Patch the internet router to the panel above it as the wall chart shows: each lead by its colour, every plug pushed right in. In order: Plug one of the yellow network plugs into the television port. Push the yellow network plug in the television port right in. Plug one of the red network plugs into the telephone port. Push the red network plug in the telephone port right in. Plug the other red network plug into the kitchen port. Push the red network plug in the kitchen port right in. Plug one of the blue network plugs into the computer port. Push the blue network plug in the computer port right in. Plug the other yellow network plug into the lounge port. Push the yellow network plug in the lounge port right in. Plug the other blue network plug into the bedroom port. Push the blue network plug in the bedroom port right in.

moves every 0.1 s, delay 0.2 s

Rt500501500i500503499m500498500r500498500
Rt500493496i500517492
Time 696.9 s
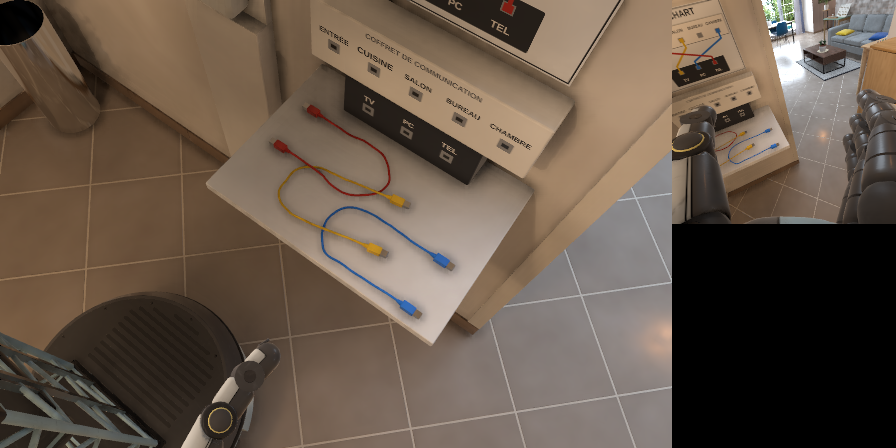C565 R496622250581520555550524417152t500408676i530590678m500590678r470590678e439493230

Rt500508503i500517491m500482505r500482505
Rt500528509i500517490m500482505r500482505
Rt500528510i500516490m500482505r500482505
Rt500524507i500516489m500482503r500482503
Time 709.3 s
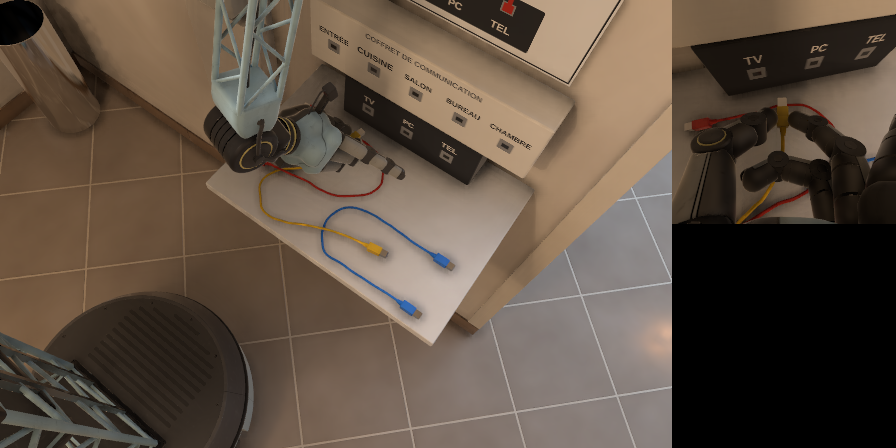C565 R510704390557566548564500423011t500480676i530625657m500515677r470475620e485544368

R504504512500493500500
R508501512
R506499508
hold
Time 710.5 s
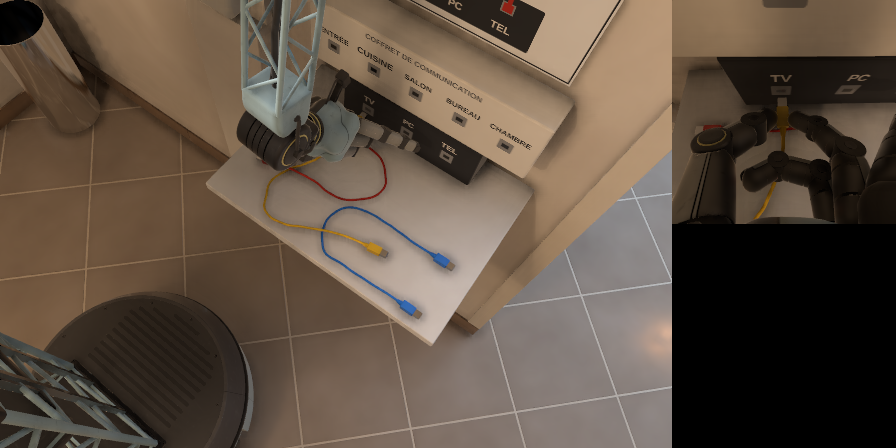C565 R515706400548567557576502435011t500480676i530625657m500515677r470475620e485544367

hold
hold
R499499500501500499500i500503497
R499498500502501497500
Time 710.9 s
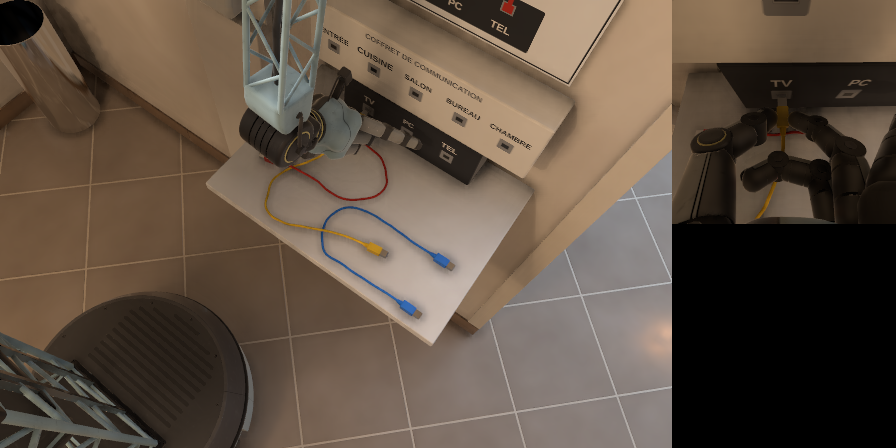C565 R515706400548567557576501434011t500480676i530625657m500515677r470475620e485544367

R500499501t500503499
R501500503e498502504
R502502503e498502504
R502503502
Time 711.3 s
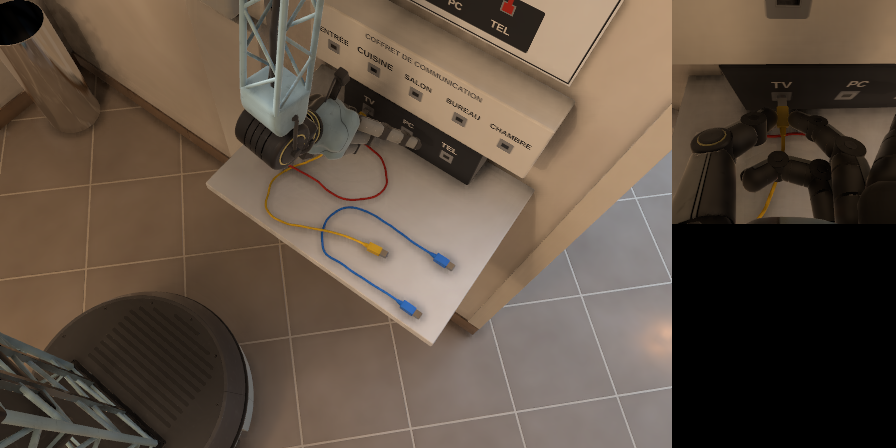C565 R515705401550565557575501434011t500480676i530625656m500515677r470475620e485545368

R501501503500502500500
R500499503500504500500
hold
hold
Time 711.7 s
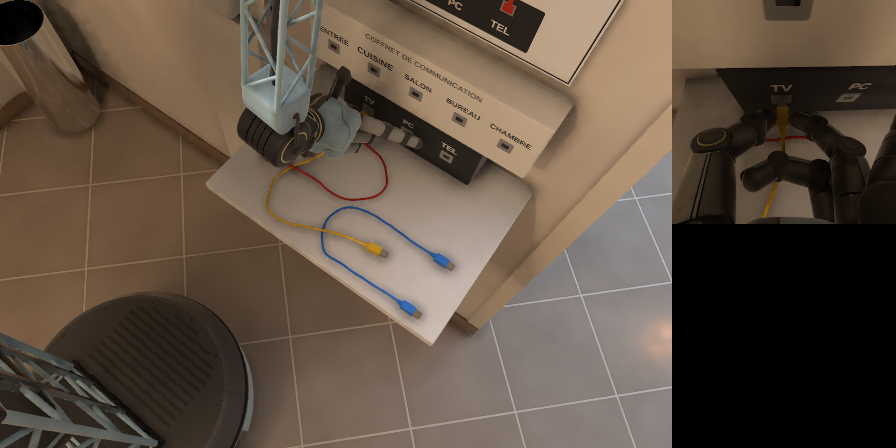C565 R516706402552565556573501432011t500480676i530625656m500514677r470475620e484546369

R500500501
R500500501
hold
hold
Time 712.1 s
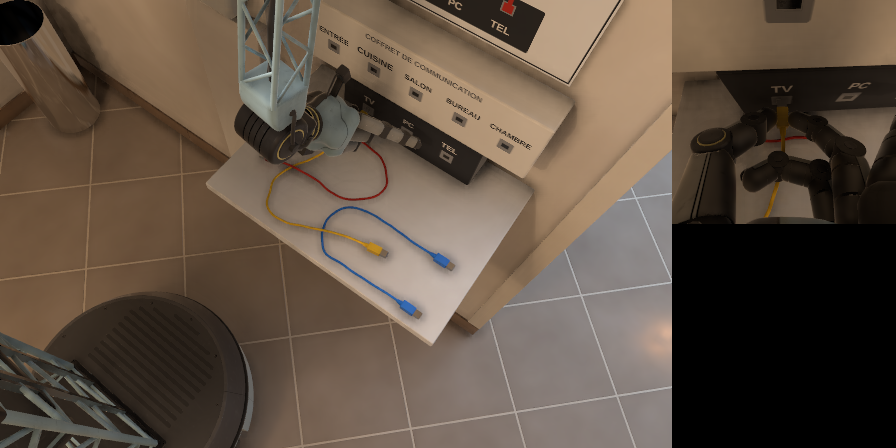C565 R516706402552565556573501431011t500480676i530625656m500514677r470475620e484546369

Rt500506500
Rt500505501
hold
Rt500506500
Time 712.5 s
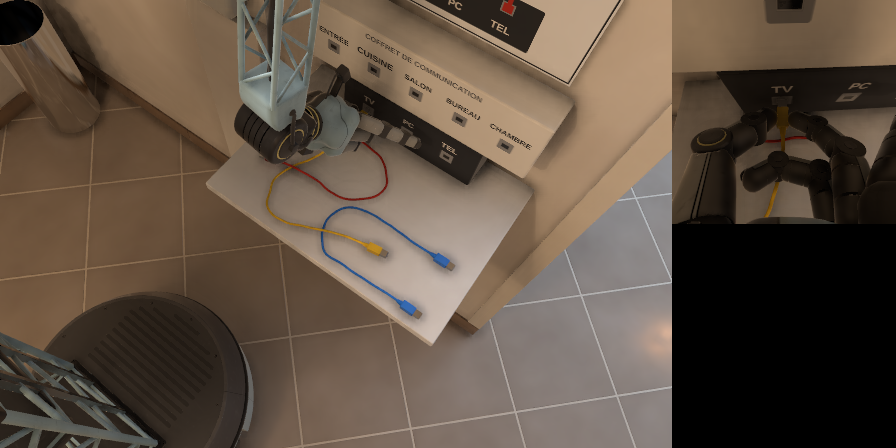C565 R516706402552565556573501431010t500481677i530625656m500515677r470475620e484546369

Rt500510498
Rt500513496
hold
hold
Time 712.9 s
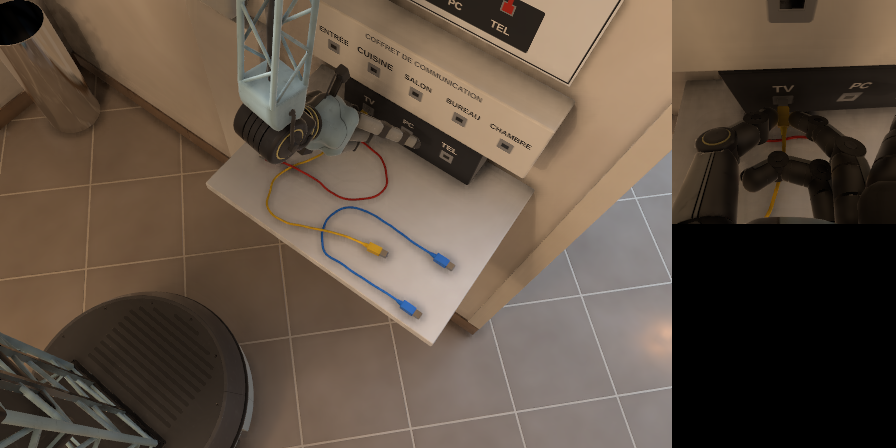C565 R515706402552565556573501431010t500483678i530625656m500516678r470475620e484546369

Rt500504498
Rt500504497
hold
Rt500506497
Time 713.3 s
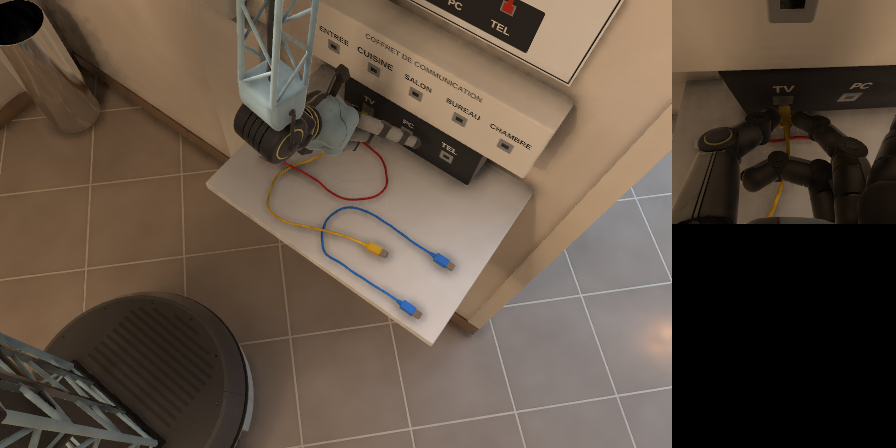C565 R515706402552565556573501431010t500484678i530625656m500518678r470475620e484546369

Rt500509495
R501500501t500512494
R501500502
R501500503
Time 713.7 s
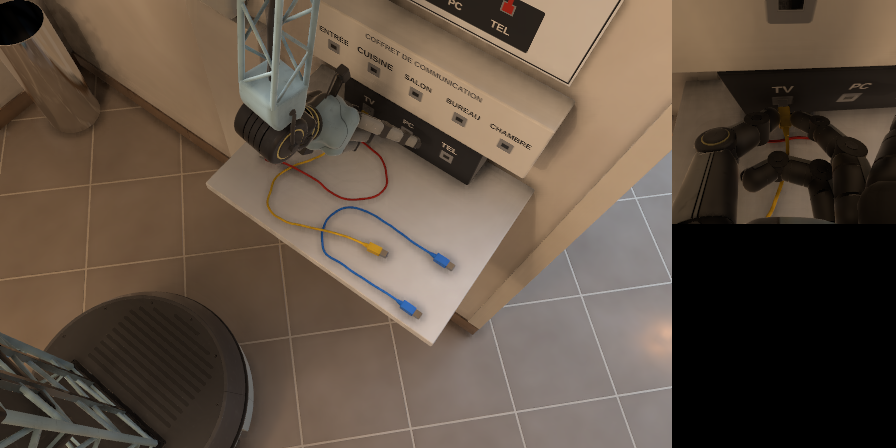C565 R516706402552565556573501431010t500484676i530625656m500518678r470475620e484546369

R502500503
R502500503
R502500503
R502500503
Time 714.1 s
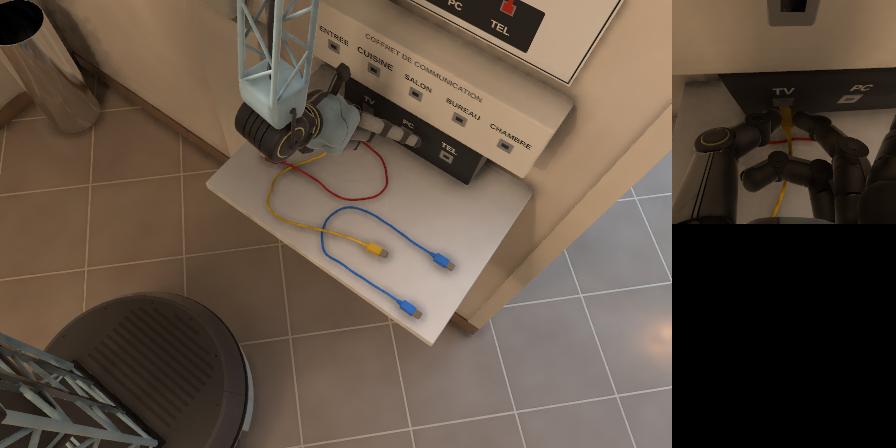C565 R516706403552565555573500431009t500486675i530625656m500519678r470475620e484546370

hold
hold
R501500503
R500500504
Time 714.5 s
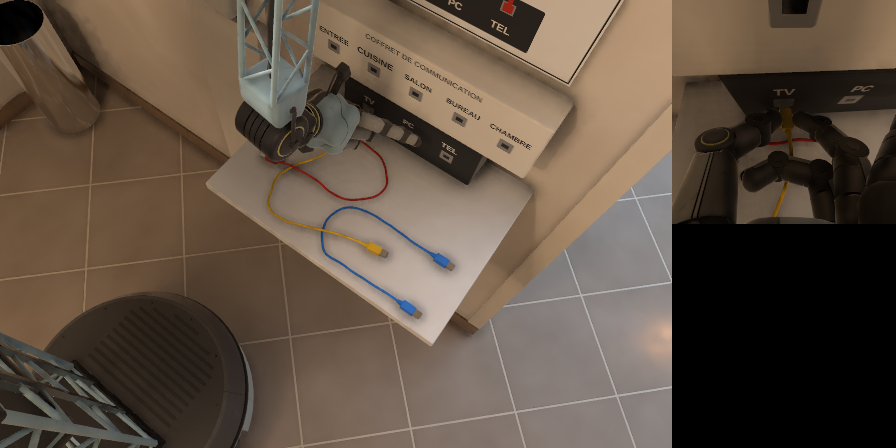C565 R516706403552565555573500431009t500486675i530625656m500519678r470475620e484545370

R501500505
Rt500502502
R502500504t500505501
hold
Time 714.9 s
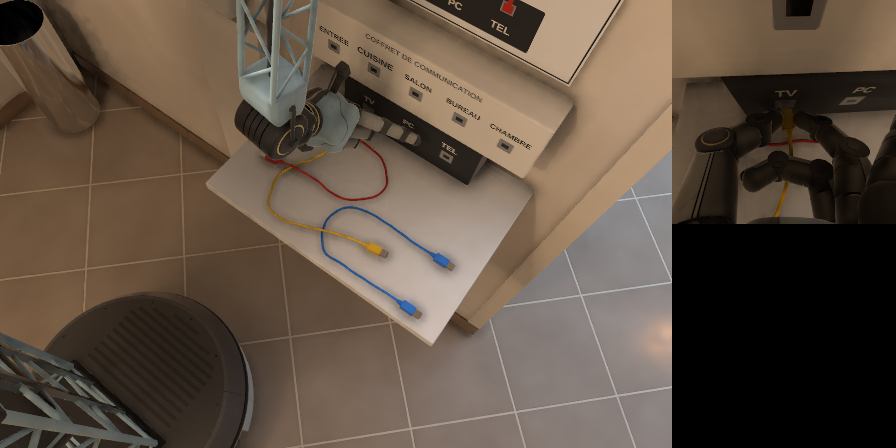C565 R516706404552565555573500431010t500487675i530625656m500520678r470475620e484545370

Rt500506500
Rt500507499
Rt500508497
R502501501t500497498m500504499
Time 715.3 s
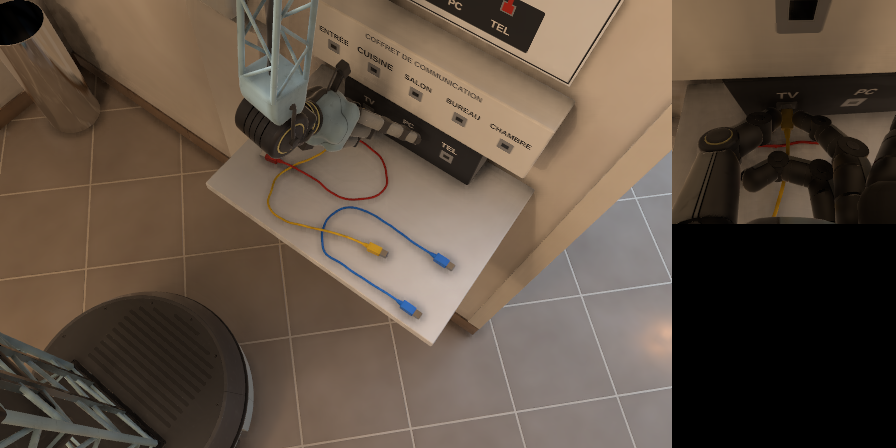C565 R516706404552565556573501431010t500486678i530625656m500519678r470475620e484545370

Rm500503499
Rm500503499
Rt500496498m500505500
Rt500493500
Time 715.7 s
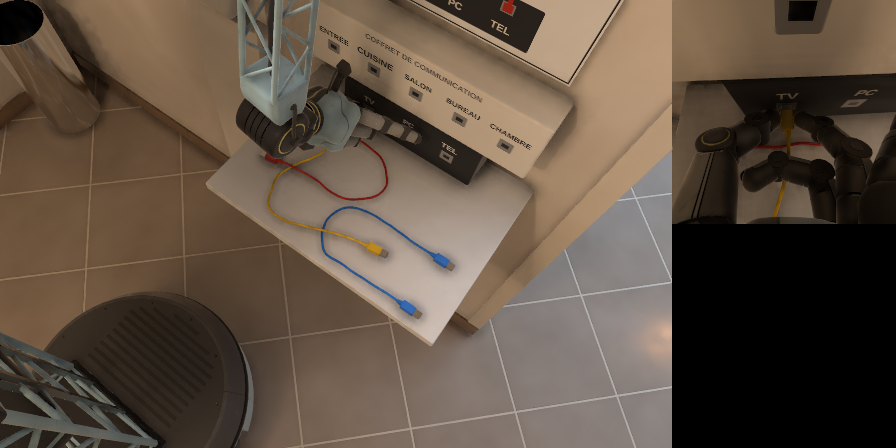C565 R516706405552565556573501431015t500484676i530625656m500522677r470475620e484546370

Rt500494501m500503501
Rt500497502
Rt500500501
Rt500501500
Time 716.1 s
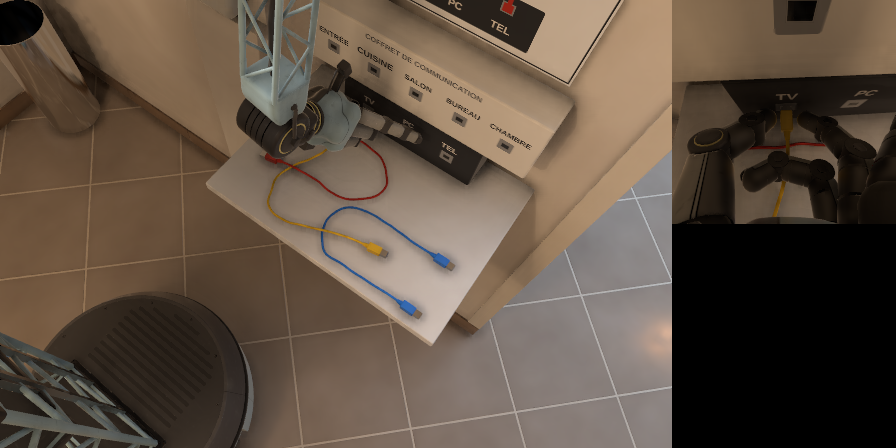C565 R516706405552565556573501431025t500478676i530625656m500526678r470475620e484546370

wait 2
Ri500502498
R499500498
R497500493501497500500
R495501488503495500500
R495503487503494500500
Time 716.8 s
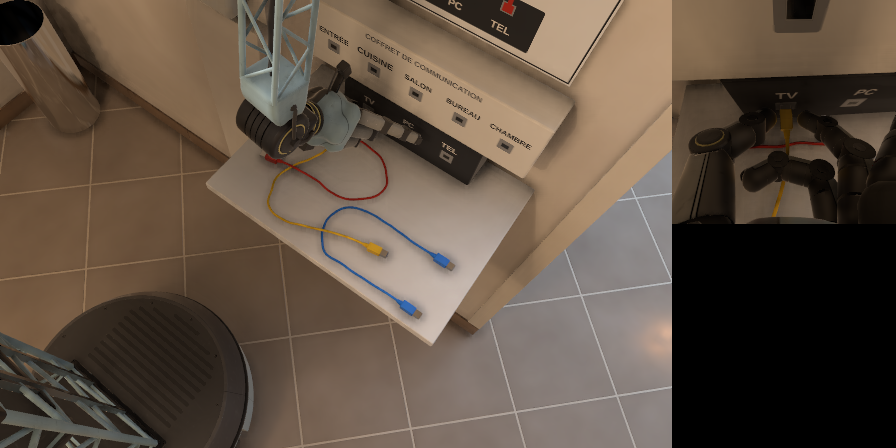C565 R516706404551564557574501432024t500479676i530625656m500526678r470475620e484546369

R497504490503494500500
R498503496502496500500
R499501499
hold
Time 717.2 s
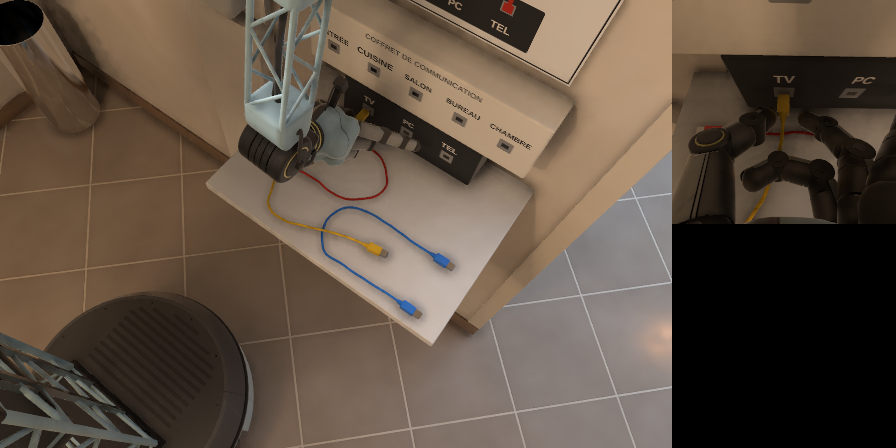C565 R514707400547562563579503438024t500479676i530626656m500526678r470475620e488549364

hold
Rt500512498m500486497
Rm500484494
Rt500511498m500484494
Rt500510497m500486494
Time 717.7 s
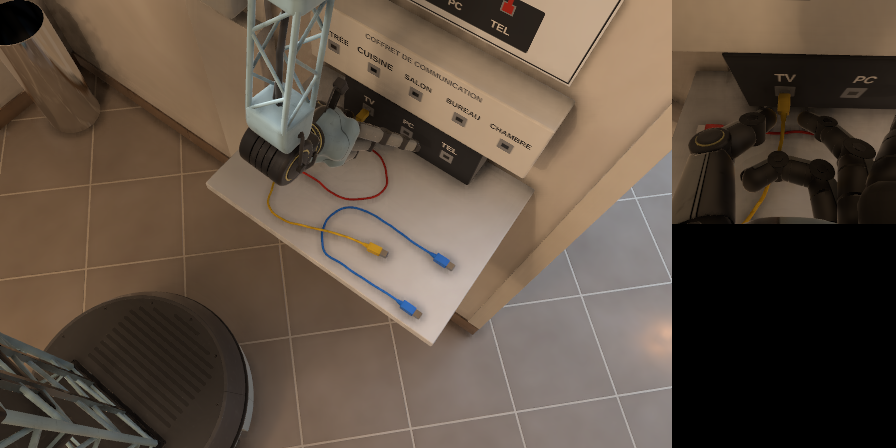C565 R514707400547562563579503438014t500483676i530626656m500520677r470475620e488549364

Rt500511496m500487495
Rt500514495m500486494
Rt500516493
hold
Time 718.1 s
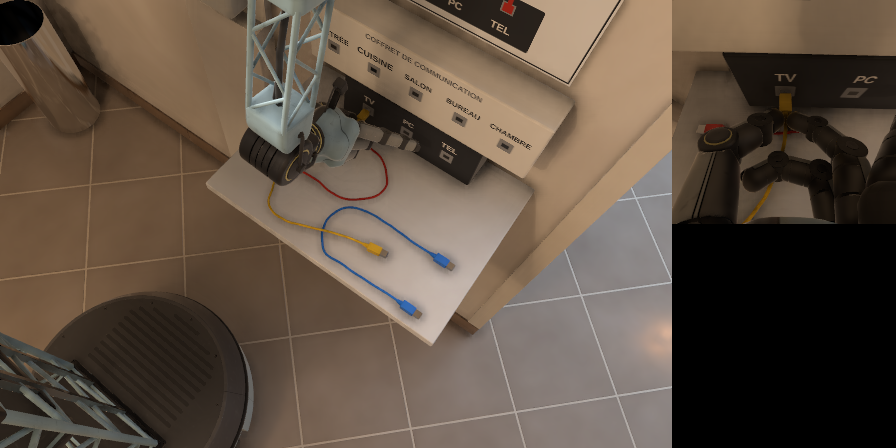C565 R514707400547562563579503438001t500489675i530626656m500513674r470475620e488549364

Rt500510495
Rt500508495
hold
hold
R502500503
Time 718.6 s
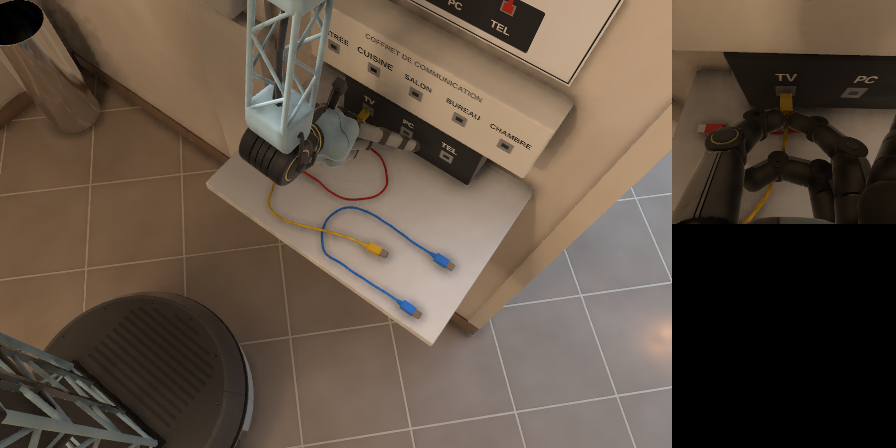C565 R514707400547562563579503439001t500489675i530626656m500513674r470475620e488549364

R504500507
R506500508
R507499509e498499504
Re498499504
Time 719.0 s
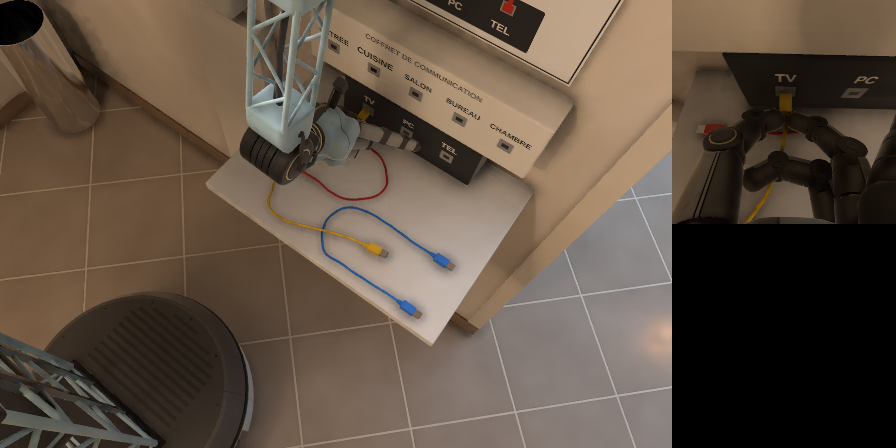C565 R514707400547562563579503438001t500488675i530626656m500513674r470475620e488549364

R504500505
R501500501
R499500499
hold
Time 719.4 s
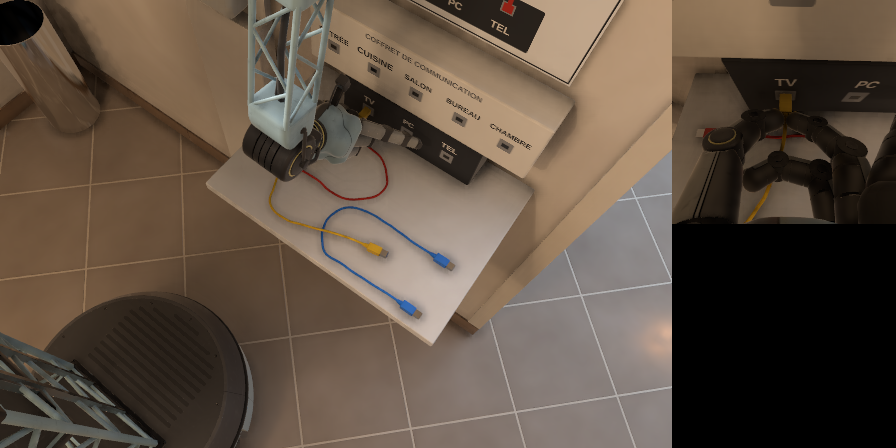C565 R515707401547562563579503439001t500488675i530626656m500513674r470475620e487549365

R500500500
hold
hold
Rt500488500m500507498
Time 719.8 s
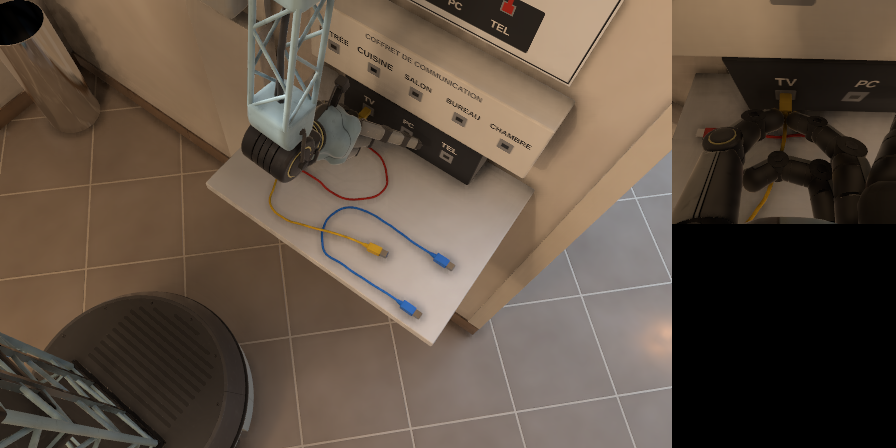C565 R515707401547562563579503438001t500488675i530626656m500513674r470475620e488549365

hold
hold
Rm500511502
Rt500497500m500505503
Rm500501503
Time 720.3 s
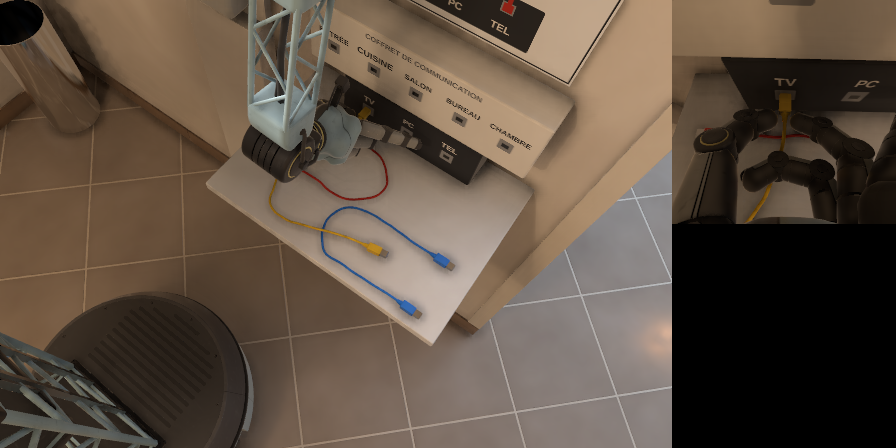C565 R515707401547562563579503438017t500478675i530626656m500519672r470475620e488549364

Rm500497502
Rm500498503
Rm500501503
Rm500501502
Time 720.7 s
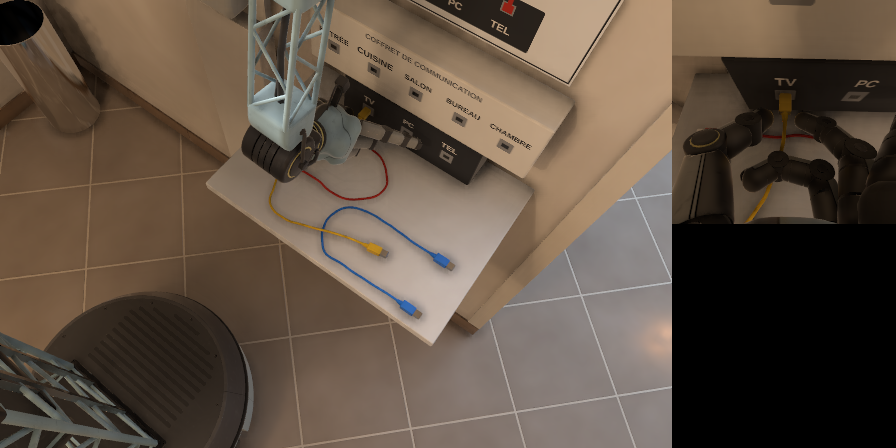C565 R515707401547562563579503438022t500476675i530626656m500522675r470475620e488549364

hold
hold
R495494494500495501500
R490489487500490501500
R488487482500487500500e504487488
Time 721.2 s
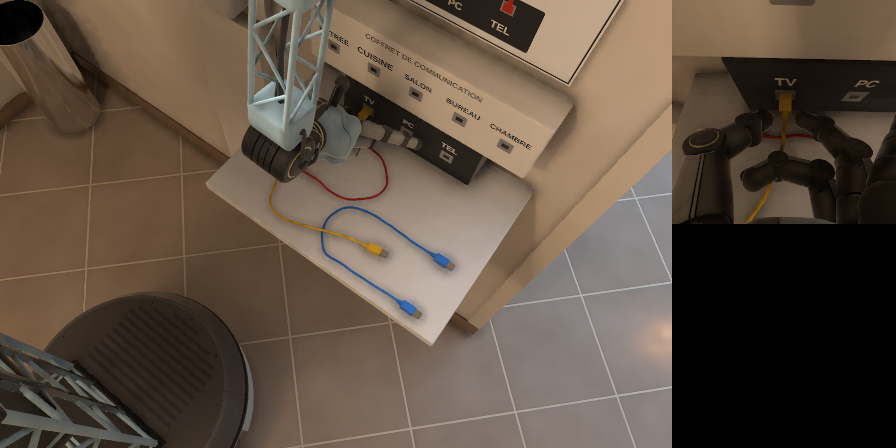C565 R514706400545562564580504441023t500476675i530626656m500523678r470475620e488548364

R486488483500484500500e503488489
R486490485499482501500
R486492485499481501500
R488493485500481501500
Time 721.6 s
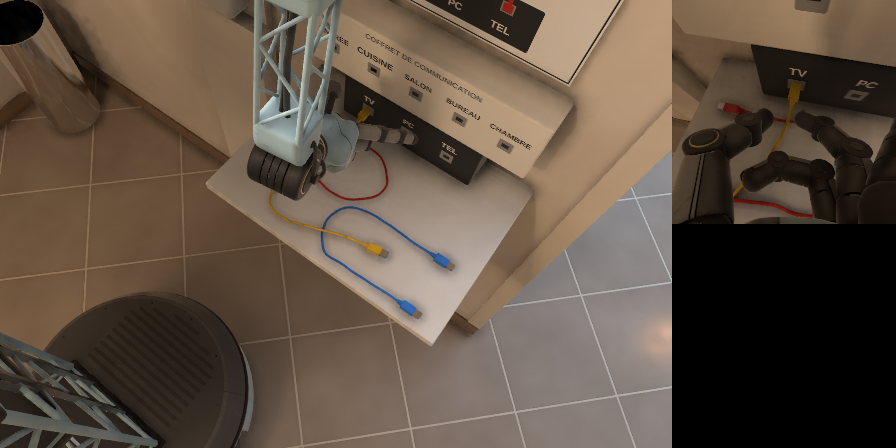C565 R507702394530563572591503460023t500476675i530626656m500522678r470475620e489543359

R488494487500481501500
R488496489499481501500
R489497490499482500500
R490497491499482500500e498500505
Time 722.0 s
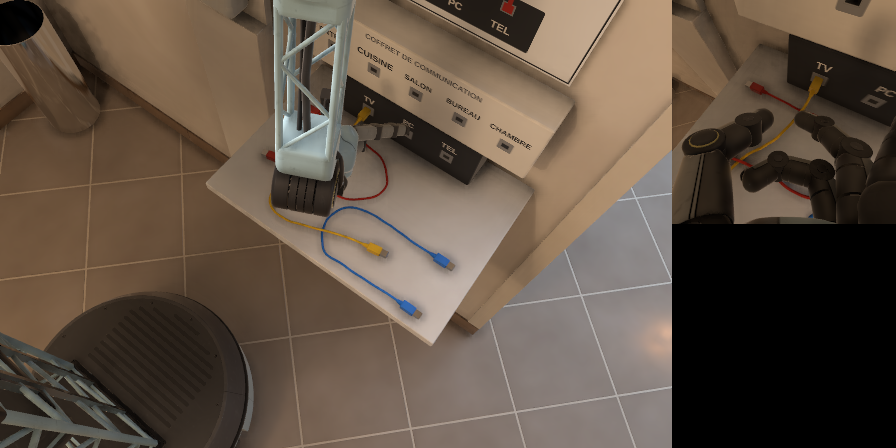C565 R502699388509564576599503486023t500476675i530626656m500522678r470475620e490541355

R491498492499482501500
R491499494499481501500
R491500494499481500500
R493500495499482500500
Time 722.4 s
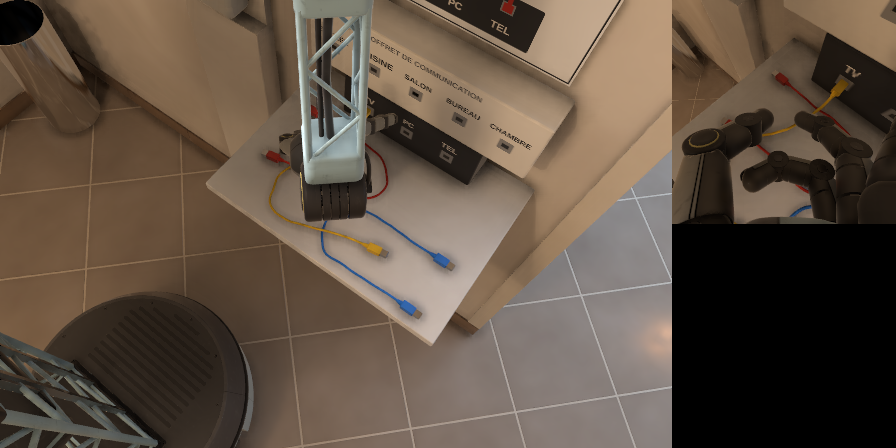C565 R497698385488565575599503513023t500476675i530626656m500522678r470475620e489541357

R493501496499482500500
R493502497499482500500
R494503498499482500500
R495503499499482500500
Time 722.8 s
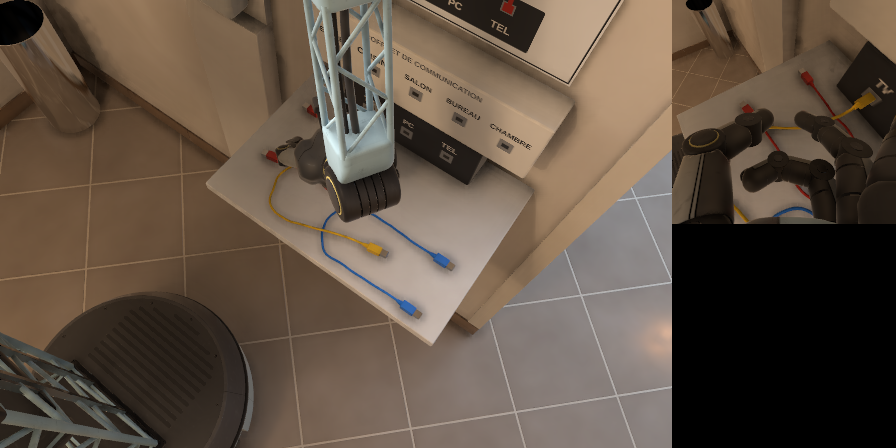C565 R493699383469566568592503538023t500476675i530626656m500522678r470475620e488543362

R495504500499482500500
R496505501500482500500
R496505502500482500500
R496506501499482499500
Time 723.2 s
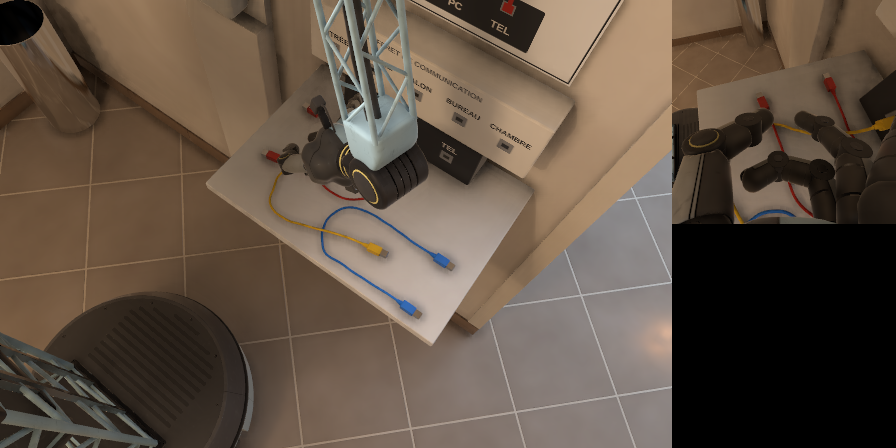C565 R490700383452567557579503562023t500476675i530626656m500522678r470475620e486548368

R495508502499482499500
R496509504499482500500
R497511504499483500500
R498511503500486499500
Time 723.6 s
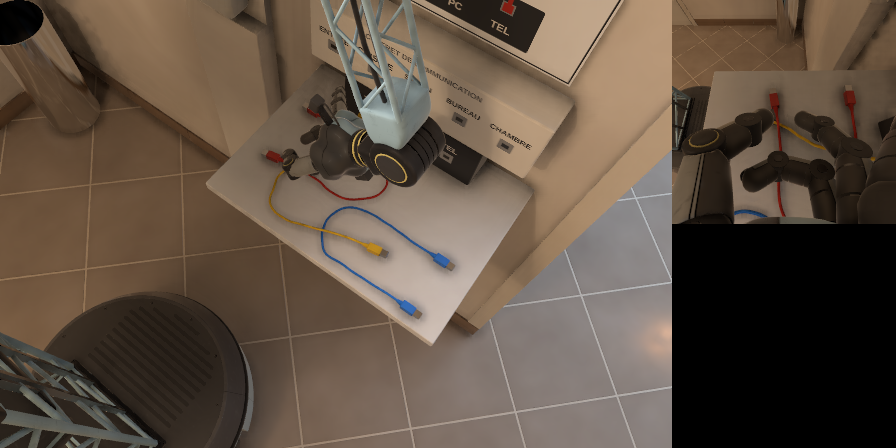C565 R488704383439568542559503581023t500476675i530626656m500522678r470475620e482554375

R497510503500489499500
R498506501
hold
R500500500500500500500
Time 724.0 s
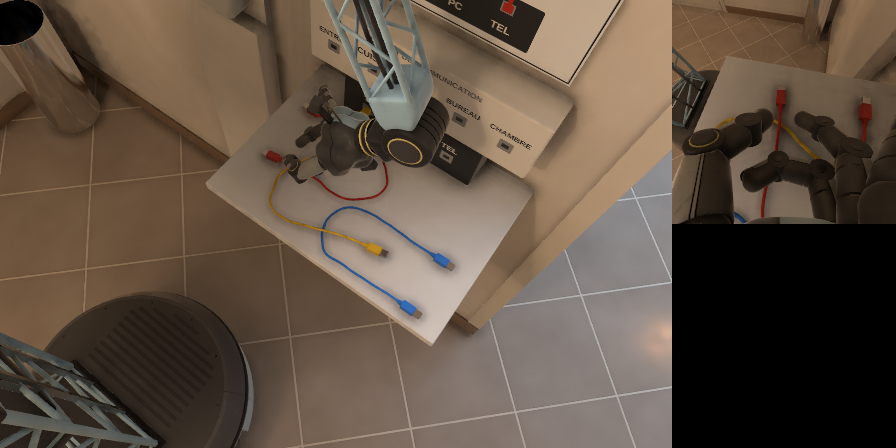C565 R487708384434568531545503589023t500476675i530626656m500522678r470475620e480559380

hold
R497501501
R484505505500501500500
R473510508500502500500
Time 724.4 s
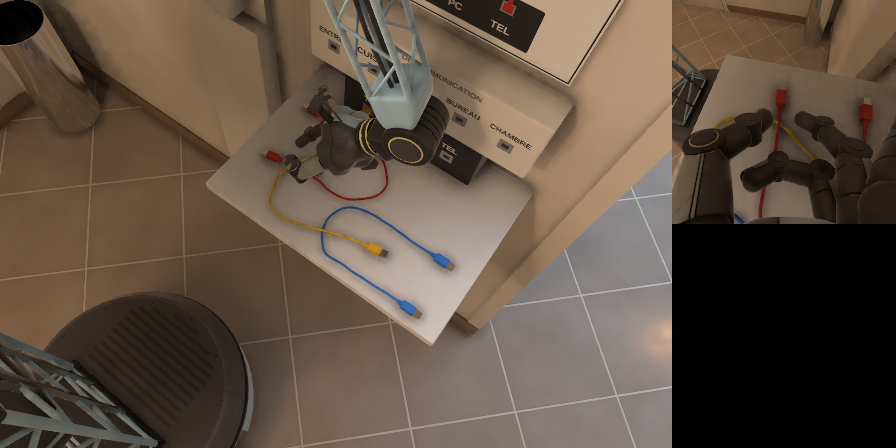C565 R487708384434568531545503589023t500476675i530626656m500522678r470475620e480559380

R476516507500502500500e497504504
R487519503500502500500
R495516501
R499511500
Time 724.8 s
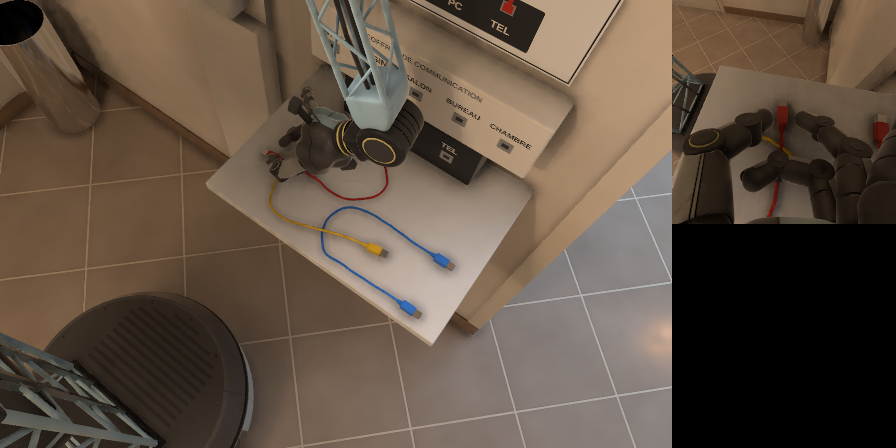C565 R478714387435568533548503588023t500476675i530626656m500522678r470475620e479562382

R500505500
R500502500
hold
hold
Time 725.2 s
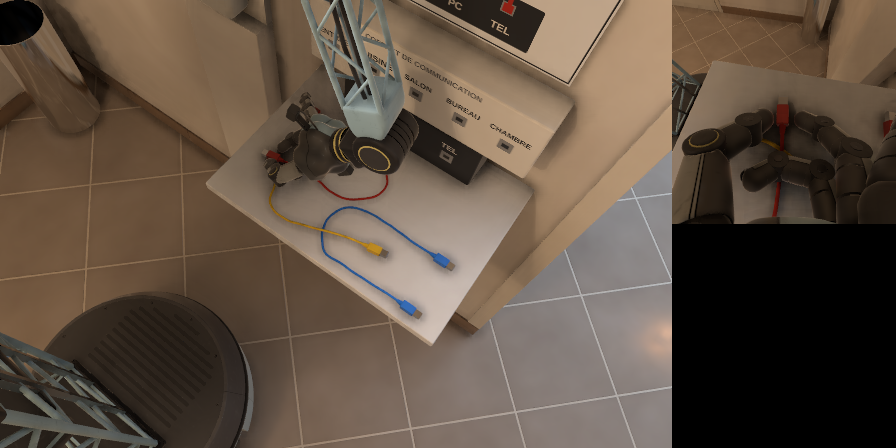C565 R478717388435568534548503588023t500476675i530626656m500522678r470475620e479564382

hold
R500500499
R500499499
hold
hold
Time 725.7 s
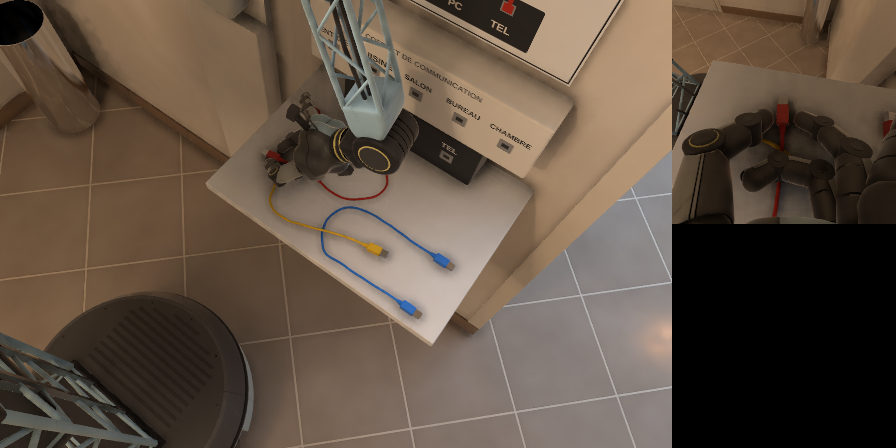C565 R478717388435568534548503588023t500476675i530626656m500522678r470475620e479564382

hold
Rt500502501m500496498
Rm500496499
Rm500496499
Rt500502501m500496499
Rt500502501m500496499
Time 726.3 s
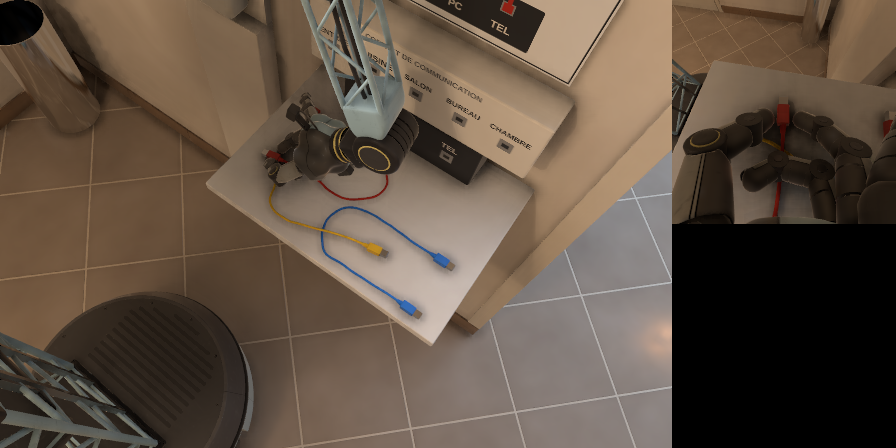C565 R478717388435568533548503588019t500477675i530626656m500519677r470475620e479564382

Rt500502501m500496499
Rt500502501m500496499
Rt500503500m500496498
Rt500503500m500496498
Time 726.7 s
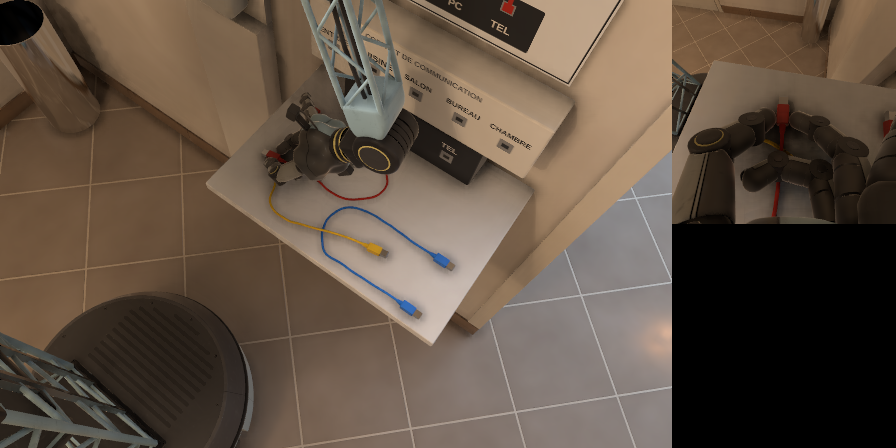C565 R478717388435568533548503588013t500479677i530626656m500515676r470475620e479564382

Rt500504500
hold
Rt500505499
Rt500506498
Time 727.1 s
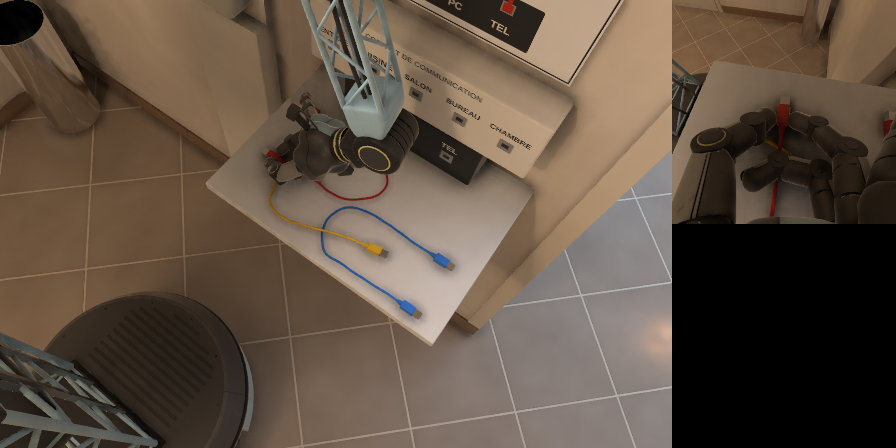C565 R478717387435568533548503588011t500480677i530626656m500514675r470475620e479564382

Rt500507497
Rt500507497
Rt500507497
hold
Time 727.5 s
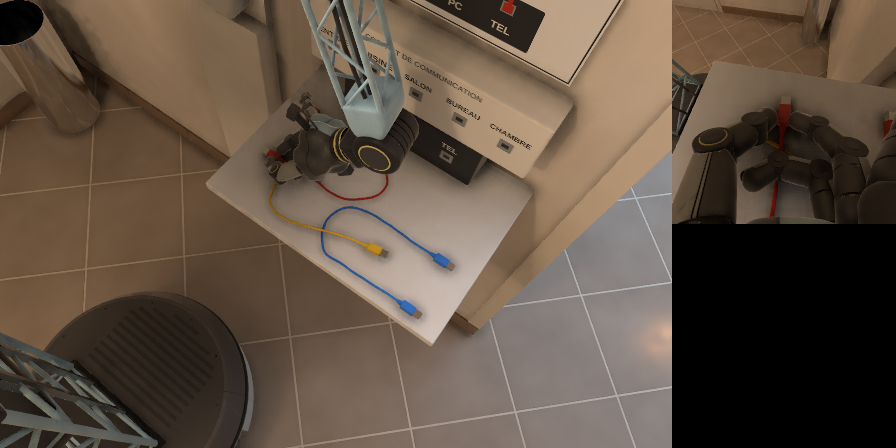C565 R478717388435568533548503588011t500481677i530626656m500515675r470475620e479564382

hold
hold
hold
hold
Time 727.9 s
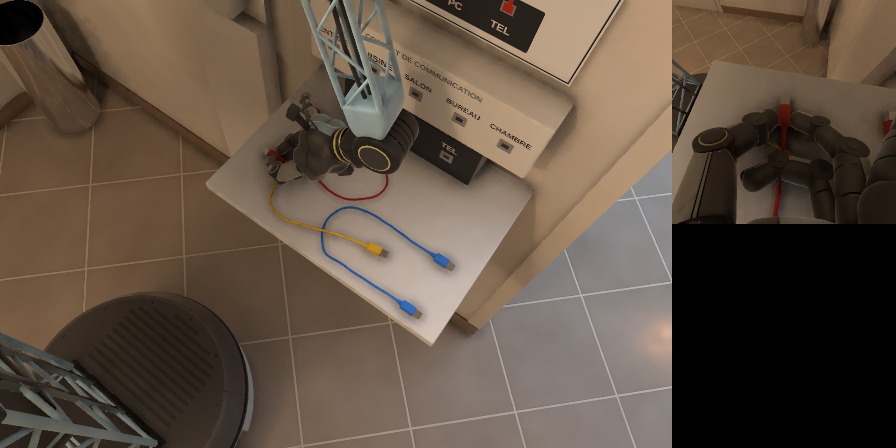C565 R478717388435568533548503588010t500483676i530626656m500517676r470475620e479564382

hold
R500503500
R499506500
R500506500
R500505500t500503499
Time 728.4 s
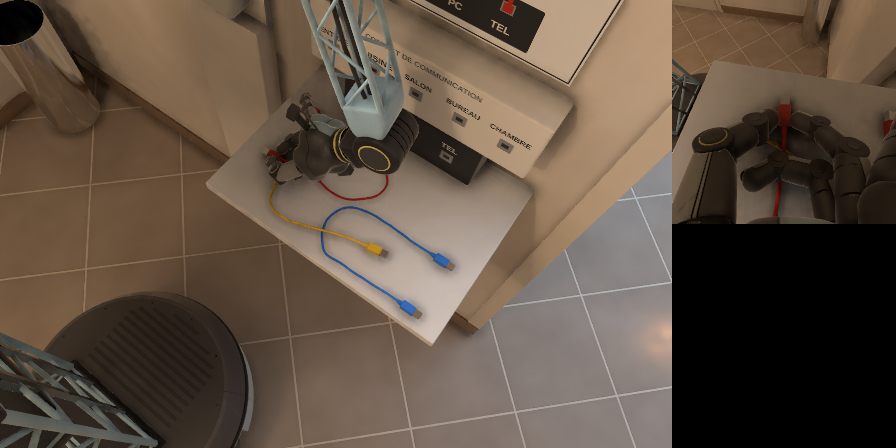C565 R478717388434568533548503588010t500483676i530626656m500517676r470475620e479565382

R500500500
R500493500
R498483499
R498477497
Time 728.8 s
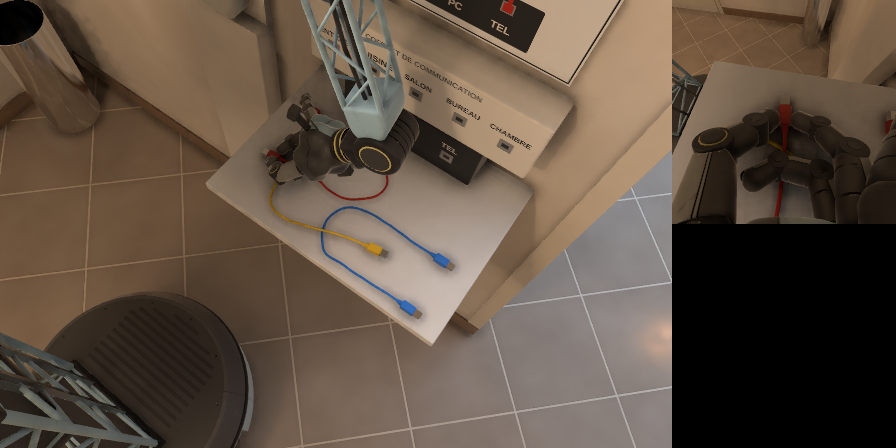C565 R478717387434568533548504588011t500483676i530626656m500517676r470475620e479564382

R498484498
hold
hold
hold
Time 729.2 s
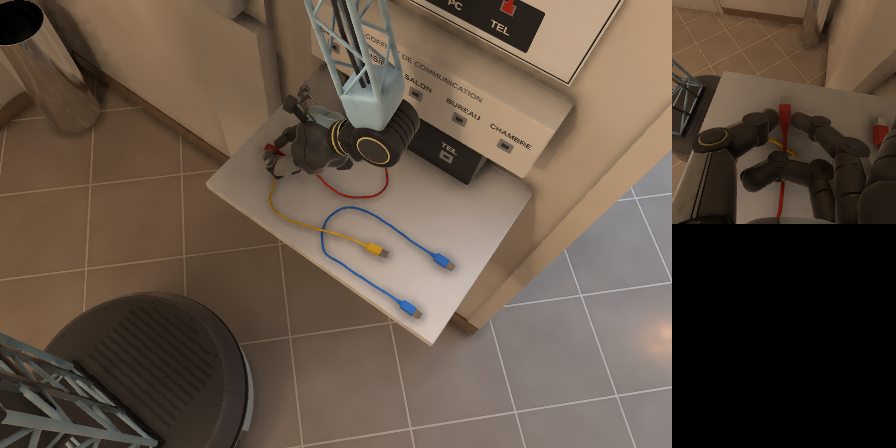C565 R477710387435568533548503588011t500483676i530626656m500517676r470475620e478557383

hold
R501494499500504500500
R503490499500509500500
R505488498500514500500
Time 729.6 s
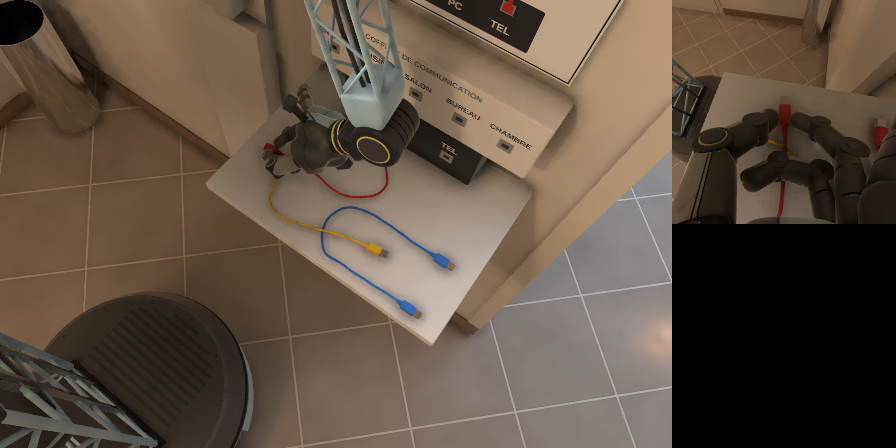C565 R477710387435568534549503587011t500483676i530626656m500517676r470475620e478556382

R506489497500516500500e511483481
R508490499500517500500e512485479
R509493499501517500500e510489482
R509494500501518500500e509490483
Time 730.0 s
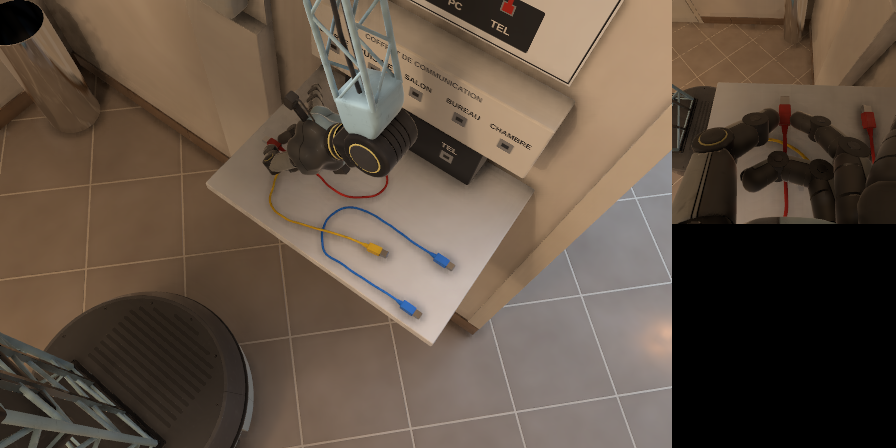C565 R480705386443568546566503575011t500483676i530626656m500517676r470475620e482549375

R509494500500518501500
R510495500500517500500
R511495501501517500500
R510496502501518500500
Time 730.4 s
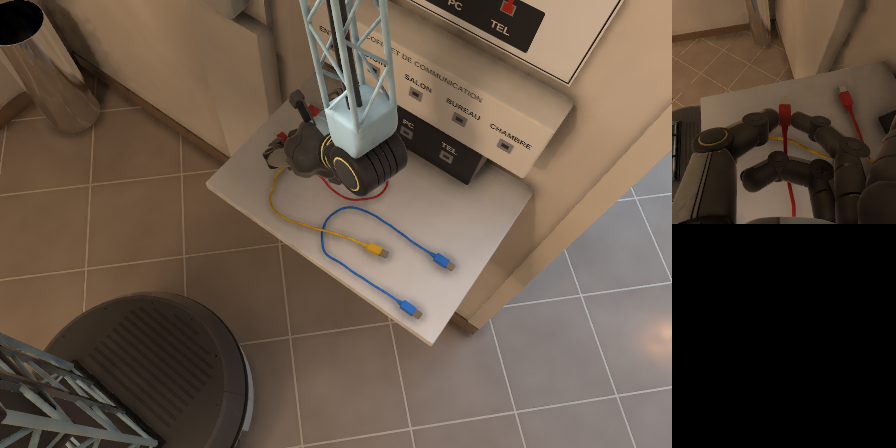C565 R484702386457568560583504555011t500483676i530626656m500517676r470475620e485545368

R510497502500518500500
R511497503500517499500
R511496504501517499500
R511497504501518500500
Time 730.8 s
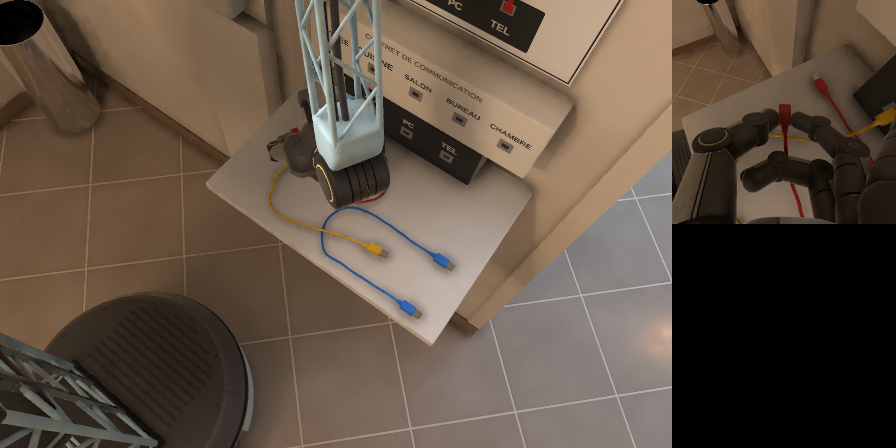C565 R489701387474567569595504532011t500483676i530626656m500517676r470475620e487542363

R512498504500518500500
R511498504500517500500
R511498505501517499500
R512498506501518499500
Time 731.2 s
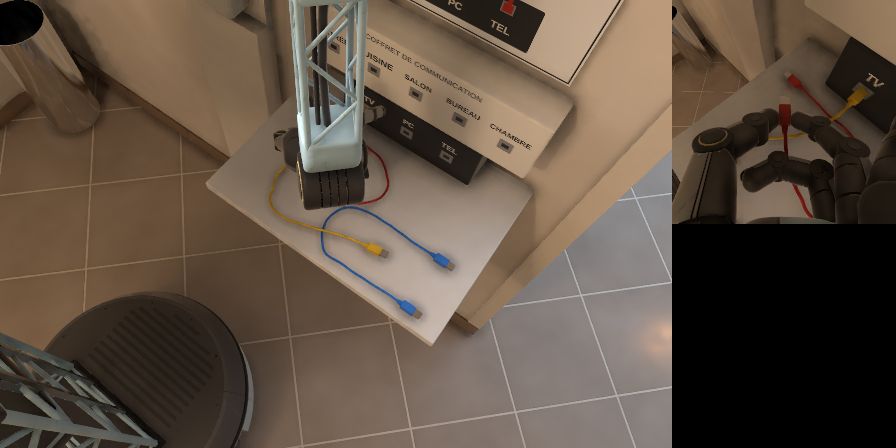C565 R495699389493567574600503506011t500483676i530626656m500517676r470475620e488540359

R513498506500518499500
R513499507500517500500
R513500507500517500500
R513500507500518499500
